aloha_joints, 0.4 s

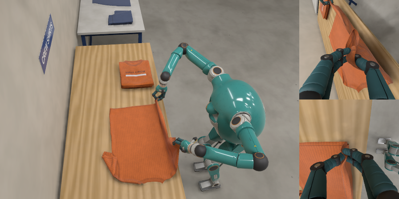R joints 110 84 -90 118 -92 71 59, 487 -270 878, 16 -1 -99, -99 -1 -16, 0, tips 0 -17 142, 12 -8 143, -12 -3 145. L joints 70 110 -53 124 -40 32 140, 467 236 981, 38 -69 -62, -46 45 -77, 0, tips 0 6 146, 12 -4 147, -12 -5 148. Torso joints 412. Base. Camera 820 1155 2375, -13 -68 -72, -99 15 3
[1.222, 1.915, -0.933, 2.159, -0.699, 0.560, 2.449, 0.00, 0.000, 0.006, 0.146, 0.012, -0.004, 0.147, -0.012, -0.005, 0.148, 1.915, 1.460, -1.577, 2.051, -1.606, 1.231, 1.027, 0.00, 0.000, -0.017, 0.142, 0.012, -0.008, 0.143, -0.012, -0.003, 0.145, 0.412, 0.000, 0.000, 0.000]

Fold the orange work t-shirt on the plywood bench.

[1.429, 1.784, -1.048, 2.008, -0.823, 0.681, 2.700, 0.00, 0.000, -0.025, 0.126, 0.012, 0.020, 0.134, -0.012, 0.020, 0.133, 1.929, 1.369, -1.559, 1.857, -1.494, 1.301, 0.900, 0.00, 0.000, 0.002, 0.133, 0.012, -0.021, 0.134, -0.012, -0.021, 0.133, 0.411, 0.000, 0.000, 0.000]
